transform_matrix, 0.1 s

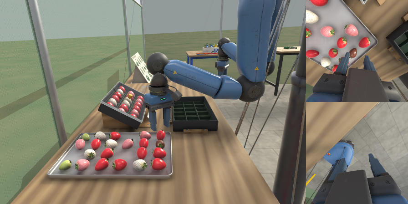R 308 -383 91, 0 0 -100, 1 -100 0, 71. L 318 364 88, 0 1 -100, -45 -89 -1, 45. Base. Camera -52 935 421, 54 -77 -34, -83 -55 -5
right matrix: 1.000 0.005 -0.005 0.308 0.005 -1.000 -0.002 -0.383 -0.005 0.002 -1.000 0.091; gripper: 0.071
left matrix: 0.891 -0.455 -0.002 0.318 -0.455 -0.891 0.008 0.364 -0.005 -0.006 -1.000 0.088; gripper: 0.045
base: 0.000 0.000 0.000

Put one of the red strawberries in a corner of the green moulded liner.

right matrix: 1.000 0.005 -0.005 0.308 0.005 -1.000 -0.001 -0.383 -0.005 0.001 -1.000 0.090
left matrix: 0.637 -0.771 0.002 0.329 -0.771 -0.637 0.003 0.345 -0.001 -0.003 -1.000 0.083
